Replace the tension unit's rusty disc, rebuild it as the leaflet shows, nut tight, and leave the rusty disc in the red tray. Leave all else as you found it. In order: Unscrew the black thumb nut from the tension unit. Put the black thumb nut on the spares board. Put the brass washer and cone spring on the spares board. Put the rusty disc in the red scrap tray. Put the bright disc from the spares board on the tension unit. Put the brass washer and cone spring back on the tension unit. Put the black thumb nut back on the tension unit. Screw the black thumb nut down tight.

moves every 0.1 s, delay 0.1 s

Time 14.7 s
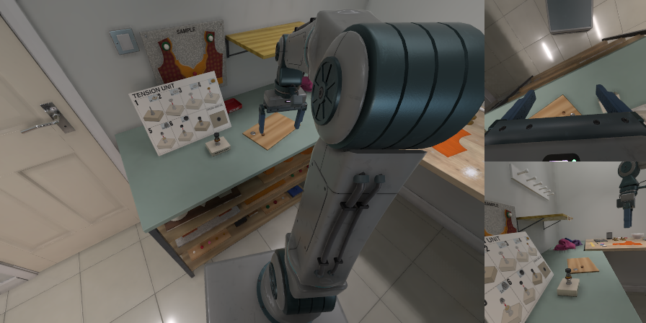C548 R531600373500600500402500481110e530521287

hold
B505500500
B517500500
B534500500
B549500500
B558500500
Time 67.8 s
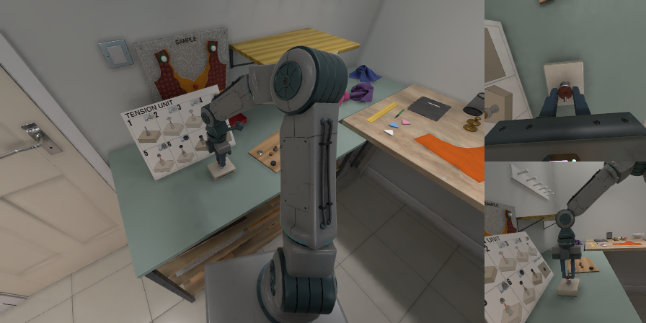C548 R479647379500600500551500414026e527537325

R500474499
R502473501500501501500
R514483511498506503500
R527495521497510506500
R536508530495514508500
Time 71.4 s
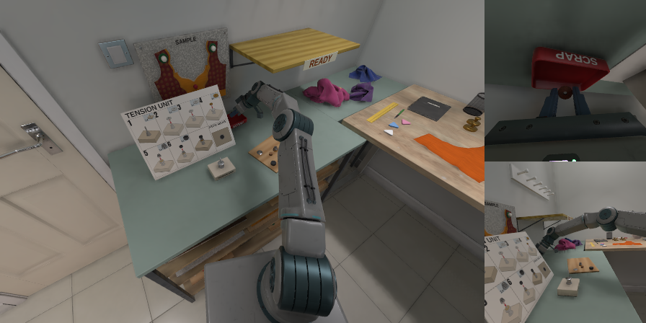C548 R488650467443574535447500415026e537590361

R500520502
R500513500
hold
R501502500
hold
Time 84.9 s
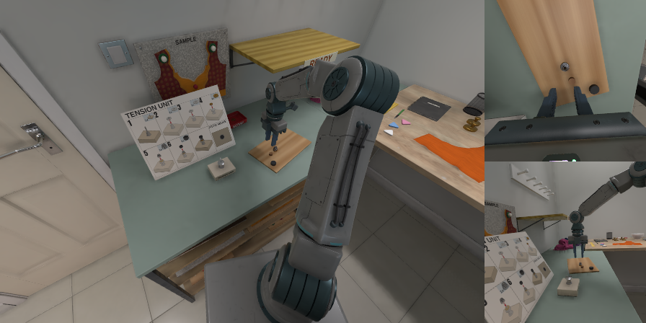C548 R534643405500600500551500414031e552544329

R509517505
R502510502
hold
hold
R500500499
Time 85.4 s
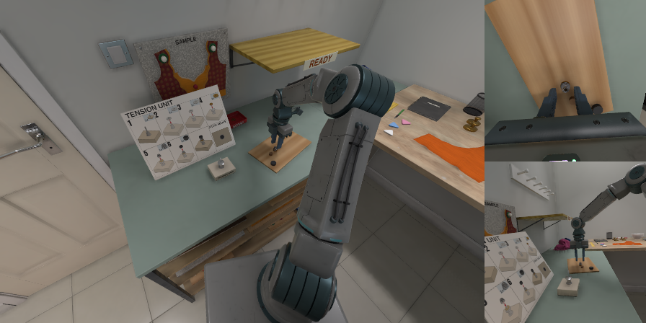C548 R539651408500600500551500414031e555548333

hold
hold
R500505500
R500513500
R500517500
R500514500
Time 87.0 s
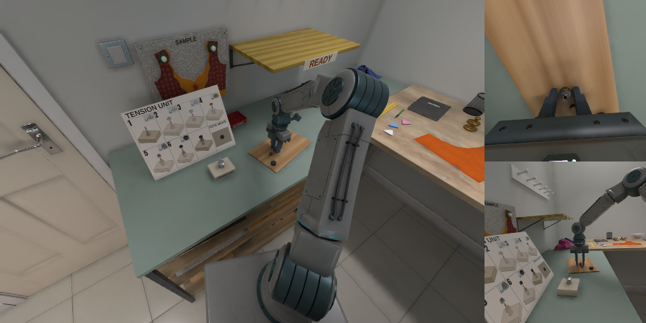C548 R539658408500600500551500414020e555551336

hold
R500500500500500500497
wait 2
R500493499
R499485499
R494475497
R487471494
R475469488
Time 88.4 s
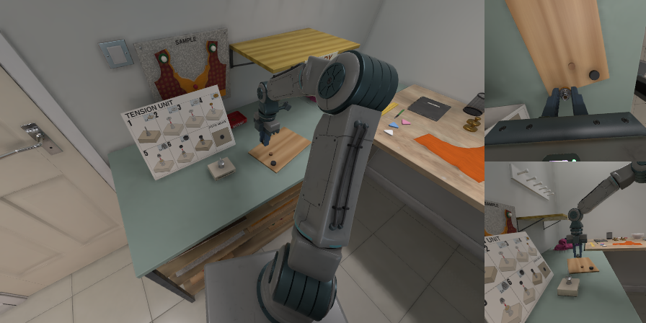C548 R522639399500600500551500414020e546539325

R452487477
R452489477
R451492477e483494493
R452494476e484496495
R454498477
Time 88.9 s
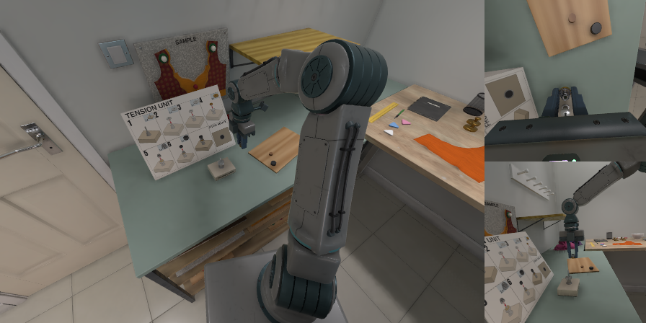C548 R498632388500600500551500414020e536533319

R458502479
R468508485
R479512491
R490513496
R497510498
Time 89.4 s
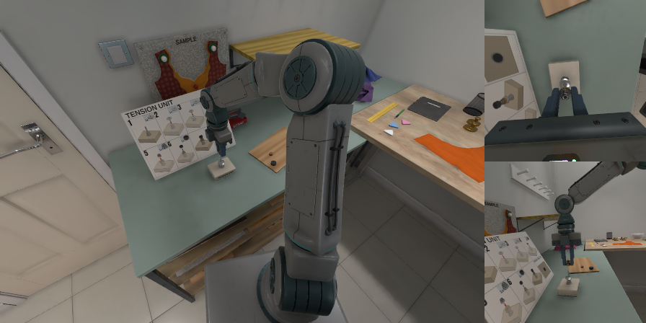C548 R479634379500600500551500414020e529533320

R501507499
R501503500
hold
hold
hold
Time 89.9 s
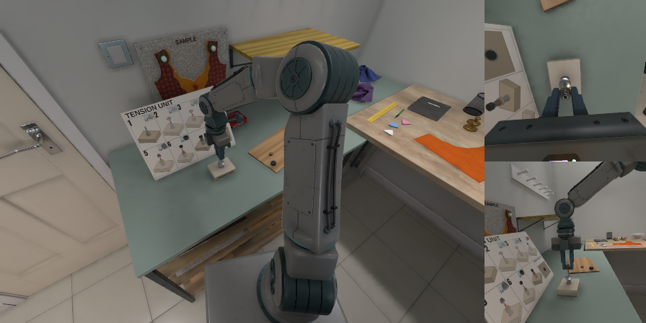C548 R478638379500600500551500414020e528534321

R500500500
R500501500
R500503500
R500505500
R500505500
R500505500
R500506500
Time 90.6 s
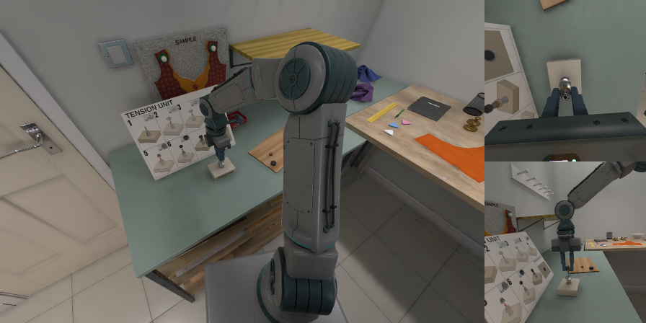C548 R478639379500600500551500414020e528535322

R500506500
R500506501
R500506500
R500506500
R500500500
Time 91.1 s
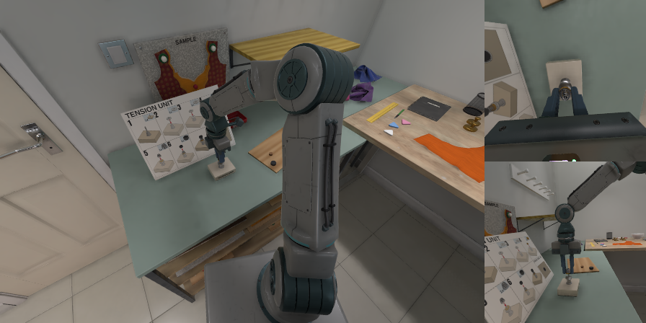C548 R478642379500600500551500414020e528536323

hold
hold
hold
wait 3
R501499500
hold
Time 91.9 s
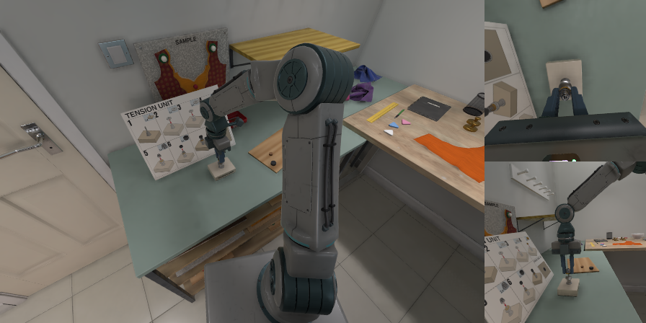C548 R478642379500600500551500414020e528536323

R501501500
R500504500
R500506500
R500506500
R501505500
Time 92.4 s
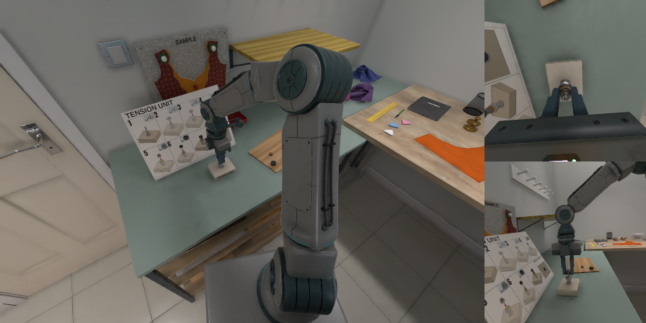C548 R479643379500600500551500414020e528536324

R500505500
R500506500
R500506500
hold
R500500500
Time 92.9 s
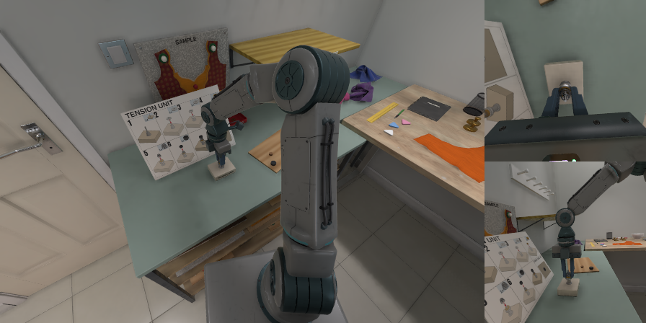C548 R479646379500600500551500414020e527537325

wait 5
R500500500500500500511
hold
hold
R501490500
R501476500
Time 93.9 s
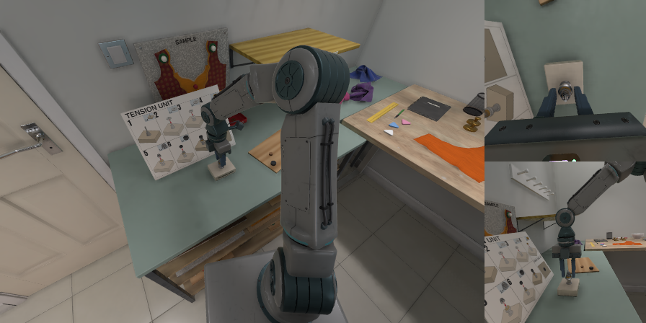C548 R479646379500600500551500414031e527537325

R504470500
R510475501
R521485503
R534491505
R545497505
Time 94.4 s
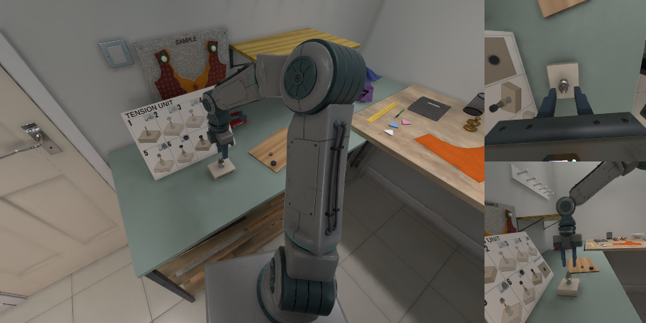C548 R483635379500600500551500414031e530533319

R551501506
R553505507
R553508507500500500503
R553511506
R552513506
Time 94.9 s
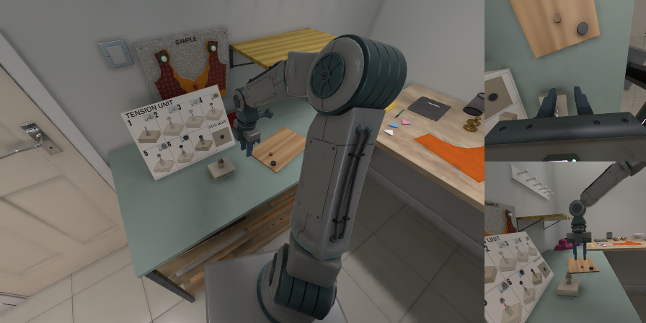C548 R507636382500600500551500414033e539531314

R550516506
R547519506
R538521505
R527522504
R514519502
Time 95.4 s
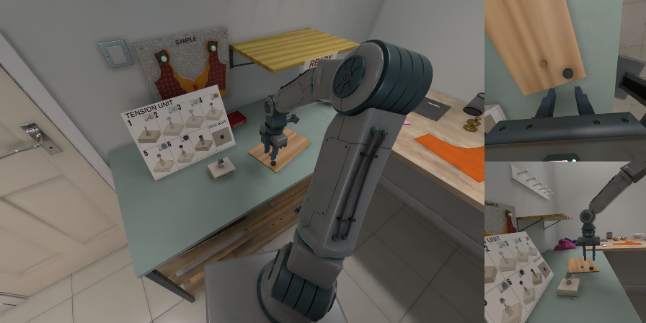C548 R531644385500600500551500414034e549533316

R506514501
R502508500
hold
hold
hold
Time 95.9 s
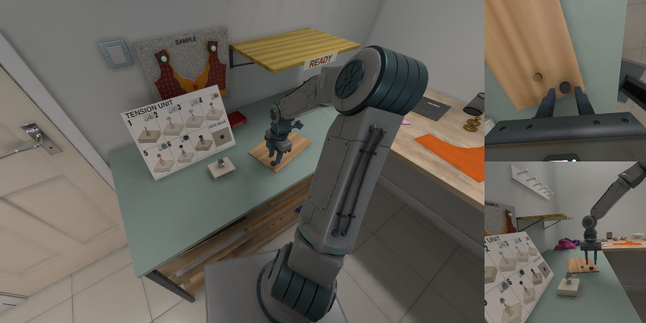C548 R535651385500600500551500414034e551536319

R499507499
R498513499
R499516500
R499512500
R500508500
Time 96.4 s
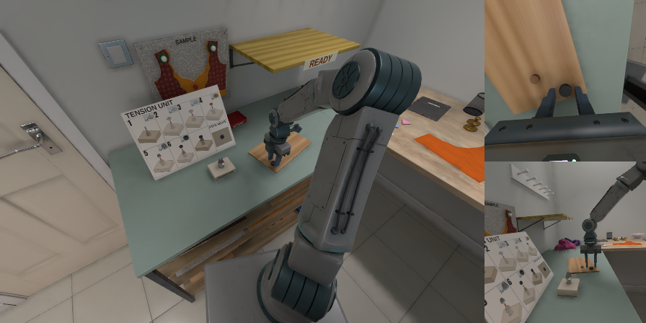C548 R534655385500600500551500414034e551537321

R500504500
hold
hold
R500500500
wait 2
R500500500500500500486
hold
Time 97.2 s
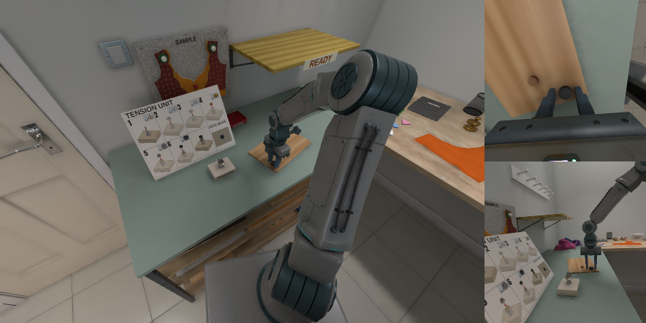C548 R534657385500600500551500414034e551538323

hold
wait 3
R500493500
R499484500
R494474499
R486469497
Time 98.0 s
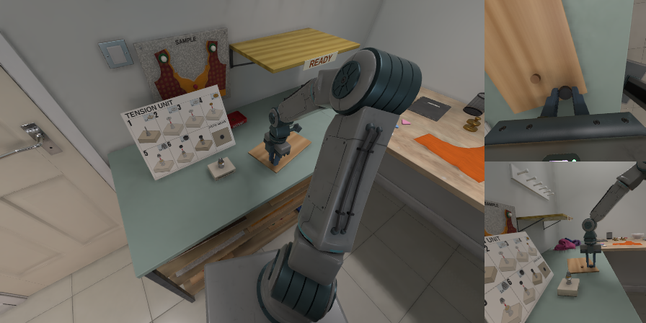C548 R534653385500600500551500414023e551537321

R473467496
R462468495
R454472495
R450476494
R449480494
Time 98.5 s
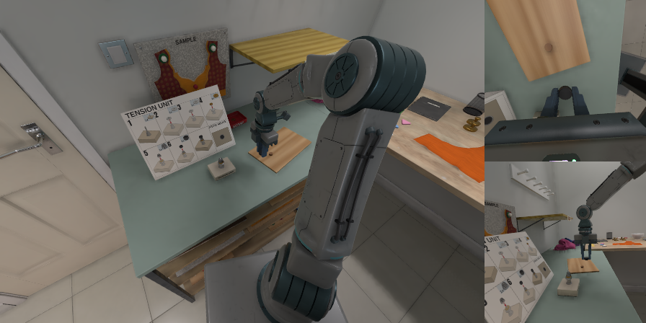C548 R518638383500600500551500414023e544531314

R447484493
R447488493
R447491493
R449496494
R454501495
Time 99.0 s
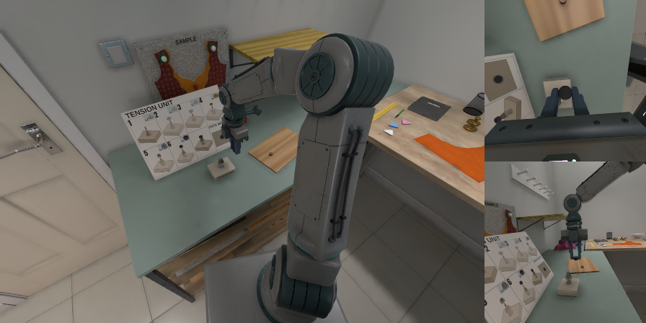C548 R491631380500600500551500414023e534530314

R465508496
R478512497500500500500
R490513498
R497511499
R500506500
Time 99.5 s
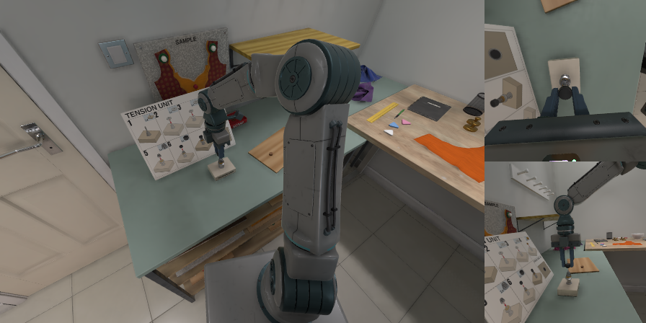C548 R478635378500600500551500414023e527533319

R501503500
hold
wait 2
R500500501
R500501501
R500503501
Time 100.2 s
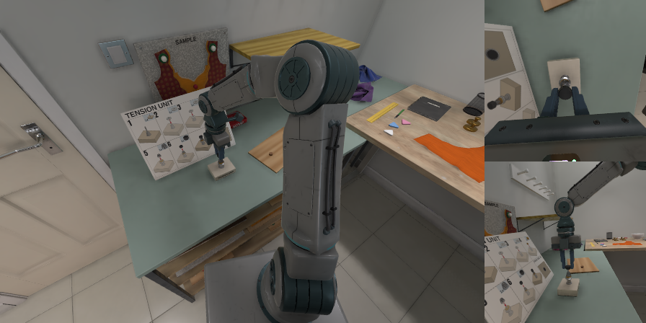C548 R478637378500600500551500414023e527534320

R500504500
R500505500
R501506500
R501505500
R500500500500500500497
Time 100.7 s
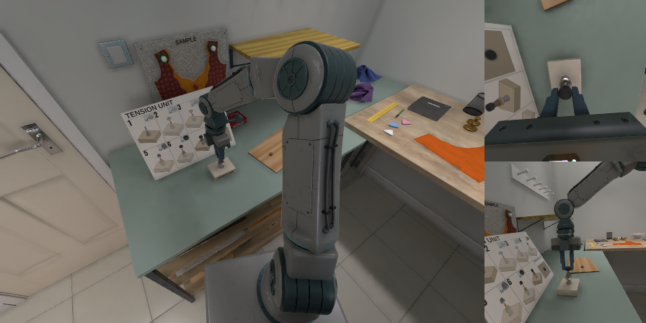C548 R478638379500600500551500414023e527534321

hold
hold
hold
hold
hold
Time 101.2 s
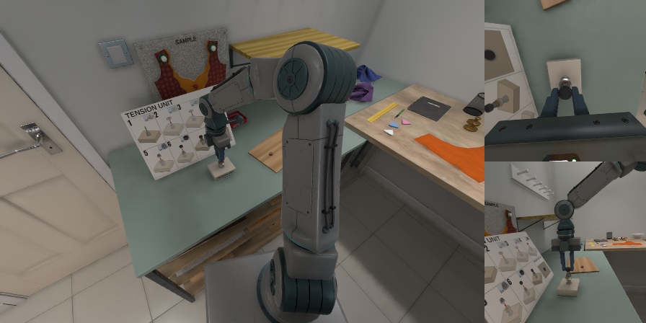C548 R478638379500600500551500414023e527534321

R501501500500508500500
R501501500500518500500
R500501500500534500500
R500501500500548500500
R500501500500557500500
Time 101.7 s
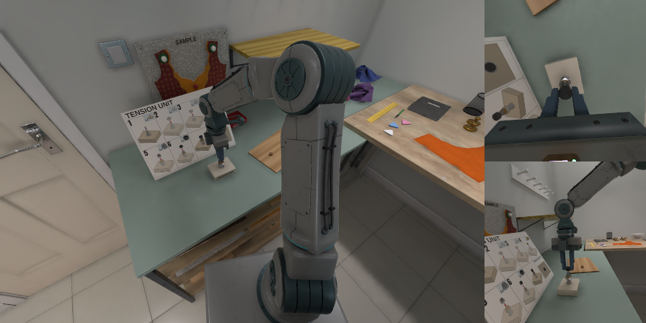C548 R478638379500600500529500404023e525534320

R500500500500559499500
R500499500500559499500
R499500500500558500500
R500500499500558500500
R500500499500558500500
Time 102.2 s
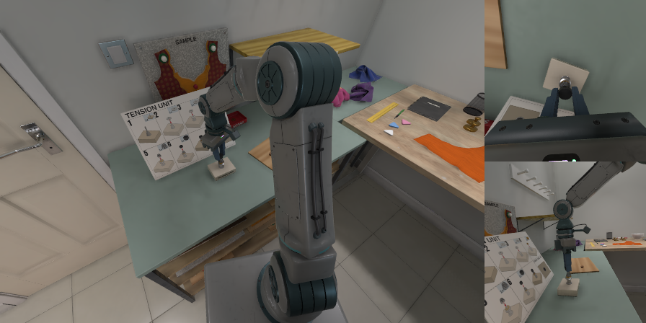C548 R478638379500600500436500423023e519532317

R500500500500559500500
R500500500500559500500
R500500500500559500500
R500500500500558500500
R500500500500558500500
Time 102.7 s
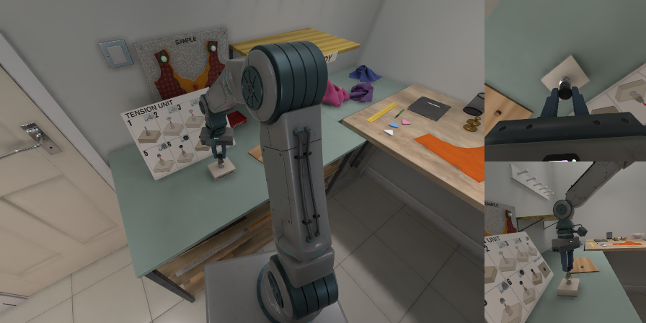C548 R478638379500600500401500513023e513532313

R499500500500558500500
R499500500500559500500
R499500499500559500500
R499500500500559500500
R499500500500558500500
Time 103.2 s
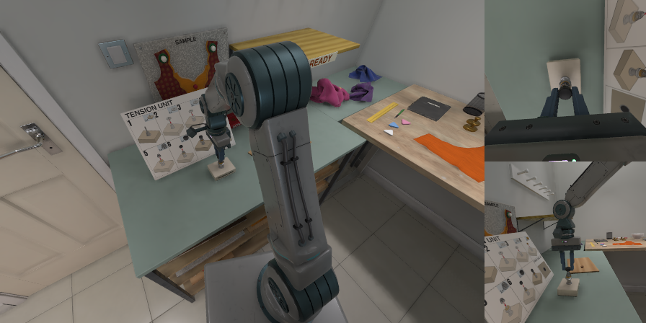C548 R479639379500600500458500591023e507532311

R499500500500558500500
R499500500500559500500
R499500500500559500500
R499500500500555500500
R499500500500536500500
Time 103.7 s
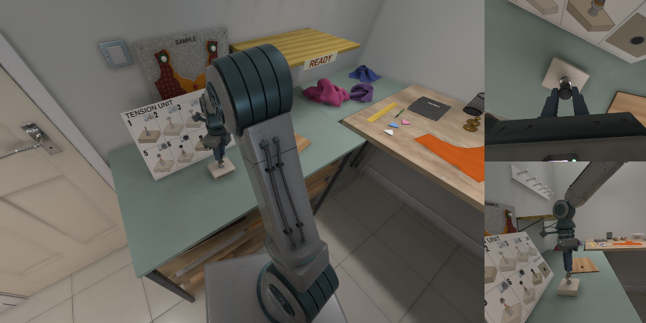C548 R479639379500600500555500584023e501532308

hold
hold
R499500500500500500500
hold
hold
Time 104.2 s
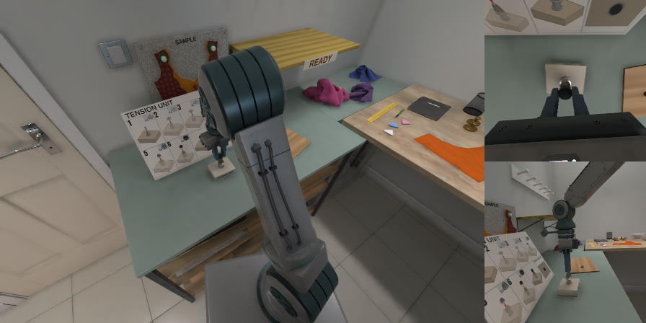C548 R479639379500600500579500562023e499532307

hold
R499500500500497500511
R499501500500492500500
R499501500500473500500
R501501500500454501500e514498506
R501500500500442501500
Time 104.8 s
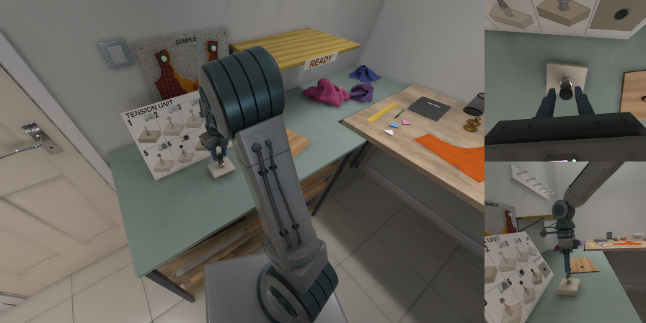C548 R478639379501600500569500572034e500532308

R501499500500440501500
R499499500500439500500
R500500500500440500500
R500500500500440500500
R500500500500440500500
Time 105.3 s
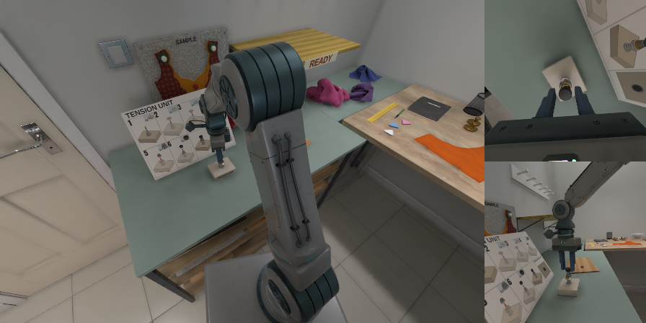C548 R478639379500600500475500597034e507532311

R500500500500440500500
R501500500500440500500
R501500500499440500500
R500500500499440500500
R500500500500440500500
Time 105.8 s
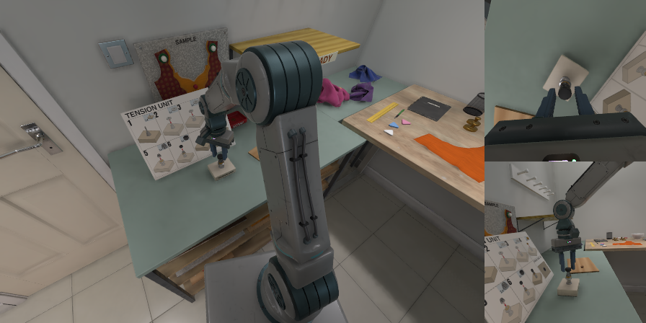C548 R478639379500600500404500528034e512532313

R500500500500439501500
R500500500500439501500
R500500501499440500500
R500500500500440500500e515503509
R500500500500440500500
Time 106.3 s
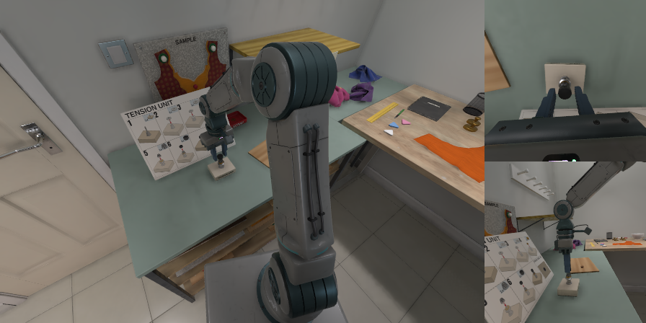C548 R478639379500600500427500432034e518532316

R501500499500440500500
R500500500500440500500
R500500500500440500500
R501500500500440500500
R501500500500440500500
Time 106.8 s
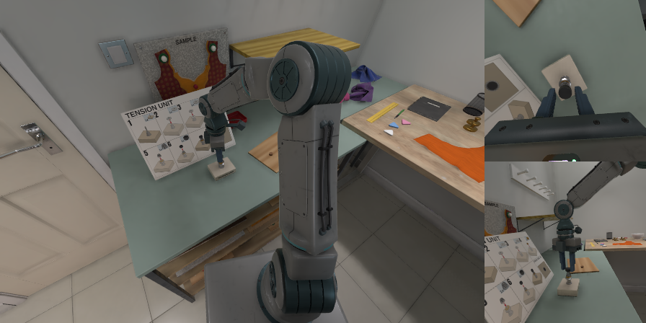C548 R478639379500600500521500402034e525534320

R500500500499440500500
R500500500499440500500
R500500500499440500500
R500500500500440501500
R500500500500440501500
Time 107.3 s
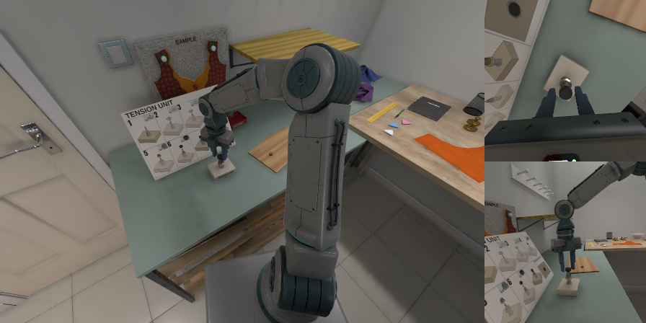C548 R478639379501600500595499468034e532537325

R501501500500440501500
R500501500500444500486
R500500500500465500500
R500499500500491500500
R500500499500523500500
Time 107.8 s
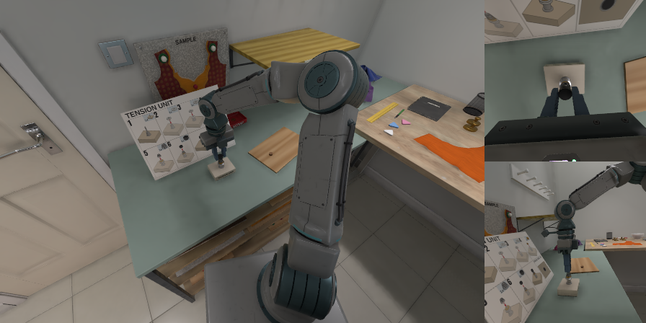C548 R478639379500600500583500556023e540541330

R500500499500545500500
R500500499500558500500
R500500499500561500500
R500500499500561500500
R500500499500561500500
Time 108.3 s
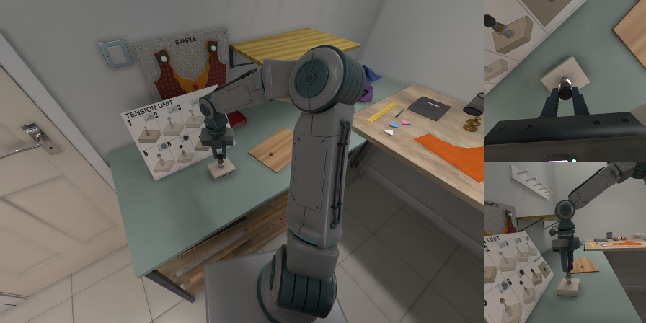C548 R478639379500600500599500490023e534537325

R499500500500560500500
R499500500500560499500
R499500500500560499500
R499500500500561500500
R499500500500560500500e489497493
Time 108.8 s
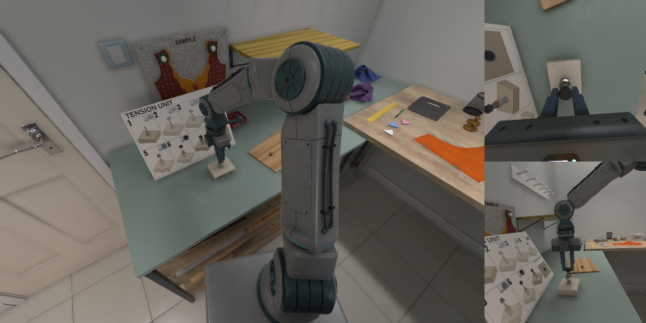C548 R478639379500600500542500409023e525534321

R499500500500560500500
R499500500500560500500
R499500500500561500500
R499500500500560500500
R499500500500560499500
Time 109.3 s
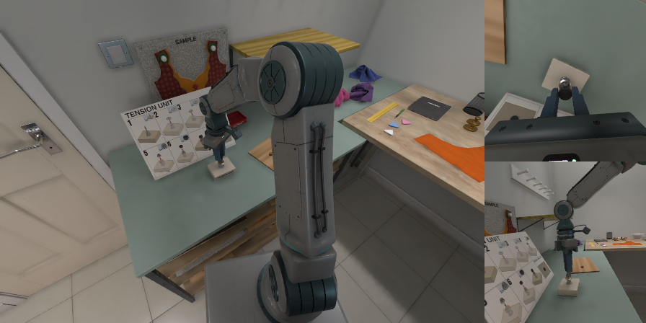C548 R479639379500600500443500418023e519532317

R499500501500560499500
R499500501500561499500
R499500501501560500500
R499500501501560500500
R499500501501560499500
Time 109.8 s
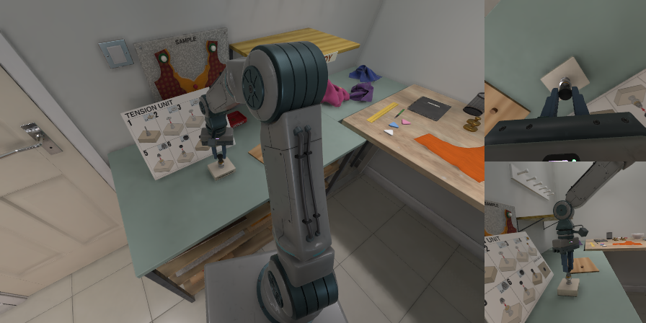C548 R479639378500600499400500507023e513532314

R499500501500560499500
R499500501500560500500
R499500500500560500500
R499500500500561500500
R499500500500561499500
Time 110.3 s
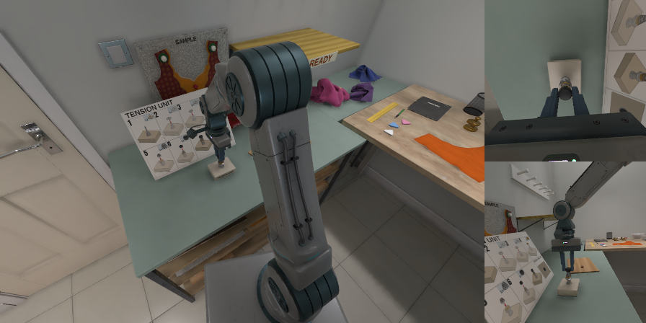C548 R478639379500600500455500589023e507532311

R499500500500560499500
R500500500500560500500
R499500500500560500500
R499500500500557500500
R499500500500537500500
